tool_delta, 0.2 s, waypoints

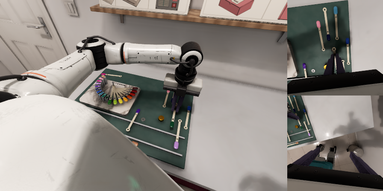R 286 201 1, 0 100 0, 73 0 -69, 128. L 142 449 352, 0 100 0, 95 0 -31, 8. Base. Camera 501, 0 72 69, 100 0 0

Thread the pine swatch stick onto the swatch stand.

R500500500 L505421449500500500492 B500500500
